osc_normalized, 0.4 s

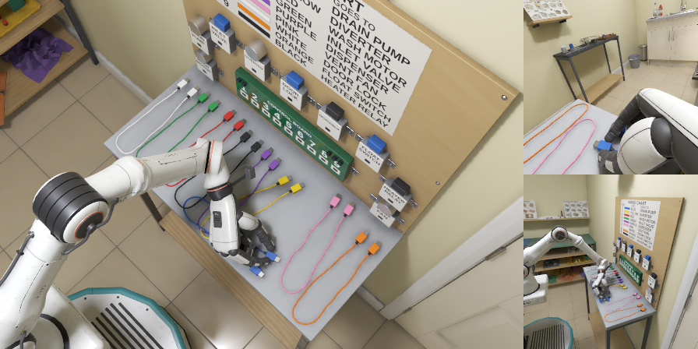R 605 -218 19, 29 -65 -70, -92 -38 -3, 4, tips 21 48 176, 22 84 178, 9 62 96, -14 57 86, -30 57 77. Base. Camera 362 -459 1368, 27 27 -92, 69 -72 -1

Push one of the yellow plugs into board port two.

[-0.001, -0.001, 0.038, -0.001, 0.001, 0.021, 1.00, 0.000, 0.000, 0.000, 0.000, 0.000, 0.000, 0.001, 0.005, -0.023, -0.004, 0.008, -0.017, -0.003, 0.006, -0.015, 0.000, 0.000, 0.000]
